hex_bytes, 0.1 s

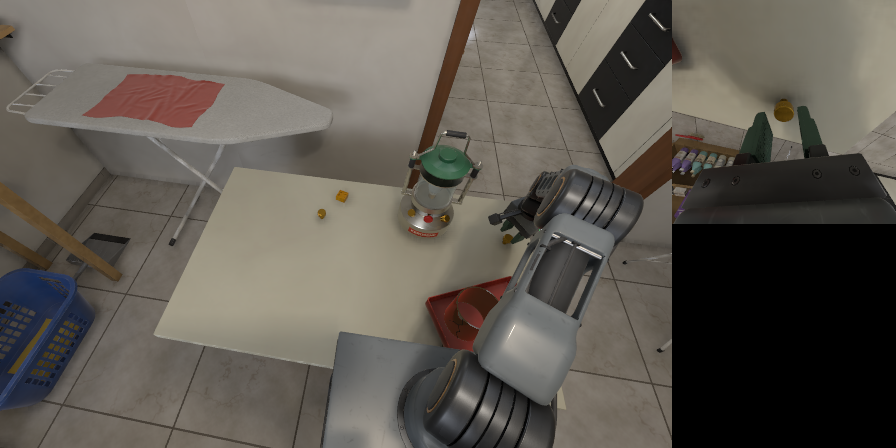R 511 756 485, 0 100 -1, -38 0 93, 34. Base. Camera 812, 0 83 56, 100 0 0

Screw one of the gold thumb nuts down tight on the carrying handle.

7FF7FF844800800800A40800800800
